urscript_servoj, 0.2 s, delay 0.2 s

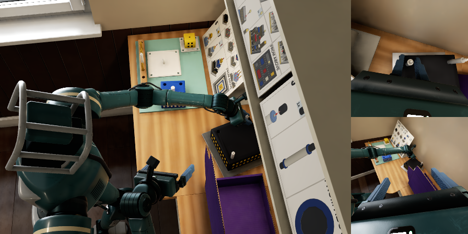R joints 84 38 -31 128 -90 89 9, 364 -61 516, 46 69 -56, 89 -32 33, 110. L joints 49 28 -37 61 -150 59 24, 696 313 103, 62 6 -78, 10 -99 0, 28. Torso joints 410. Base. Camera 357 -547 1623, 2 51 -86, 100 -7 -1
servoj([1.4617, 0.6562, -0.5405, 2.2377, -1.5666, 1.5529, 0.1492]) # right
rq_move(0) # right
servoj([0.8558, 0.4812, -0.6493, 1.0720, -2.6214, 1.0275, 0.4142]) # left
rq_move(191) # left
set_torso([0.410])
set_base([0.000, 0.000, 0.0000])

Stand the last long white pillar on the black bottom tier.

servoj([0.8566, 0.5575, -0.6249, 1.2801, -2.6232, 1.2041, 0.5078]) # left
set_base([0.000, 0.000, 0.0001])
